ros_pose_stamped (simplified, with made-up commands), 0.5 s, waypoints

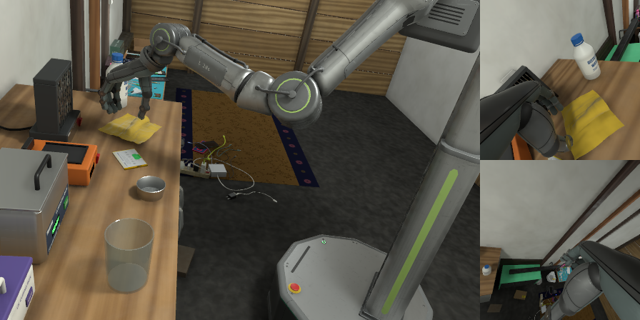R 673 -21 1756, 0 0 -100, 100 0 0, 114, tips 18 -13 147, 25 124 148, 5 125 149, -15 125 145, -33 123 122. L 684 499 884, 0 0 -100, -99 -17 0, 55, tips 18 -20 148, 25 -92 149, 5 -92 149, -15 -93 145, -32 -95 130. Camera -11 1275 1365, 36 -79 -50, -85 -49 17
right_pose: {position: {x: 0.6729, y: -0.0205, z: 1.7562}, orientation: {x: 0.707, y: 0.707, z: -0.002, w: 0.000}}
right_gripper: {position: 0.1142}
right_thumb: {thumb_x: 0.0177, thumb_y: -0.0127, thumb_z: 0.1470}
right_index: {index_x: 0.0251, index_y: 0.1241, index_z: 0.1484}
right_middle: {middle_x: 0.0047, middle_y: 0.1247, middle_z: 0.1491}
right_ring: {ring_x: -0.0149, ring_y: 0.1251, ring_z: 0.1447}
right_little: {little_x: -0.0334, little_y: 0.1230, little_z: 0.1224}
left_pose: {position: {x: 0.6837, y: 0.4991, z: 0.8835}, orientation: {x: -0.765, y: 0.644, z: -0.001, w: 0.001}}
left_gripper: {position: 0.0545}
left_thumb: {thumb_x: 0.0179, thumb_y: -0.0197, thumb_z: 0.1480}
left_index: {index_x: 0.0249, index_y: -0.0921, index_z: 0.1490}
left_middle: {middle_x: 0.0050, middle_y: -0.0919, middle_z: 0.1489}
left_ring: {ring_x: -0.0148, ring_y: -0.0928, ring_z: 0.1452}
left_little: {little_x: -0.0324, little_y: -0.0947, little_z: 0.1298}

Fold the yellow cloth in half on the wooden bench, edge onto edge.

right_pose: {position: {x: 0.6740, y: -0.0219, z: 1.7557}, orientation: {x: 0.707, y: 0.707, z: -0.002, w: 0.000}}
left_pose: {position: {x: 0.7065, y: 0.4589, z: 0.8214}, orientation: {x: -0.767, y: 0.641, z: 0.003, w: 0.002}}
left_gripper: {position: 0.0550}
left_thumb: {thumb_x: 0.0180, thumb_y: -0.0199, thumb_z: 0.1480}
left_index: {index_x: 0.0249, index_y: -0.0923, index_z: 0.1490}
left_middle: {middle_x: 0.0050, middle_y: -0.0920, middle_z: 0.1489}
left_ring: {ring_x: -0.0148, ring_y: -0.0933, ring_z: 0.1451}
left_little: {little_x: -0.0325, little_y: -0.0953, little_z: 0.1298}
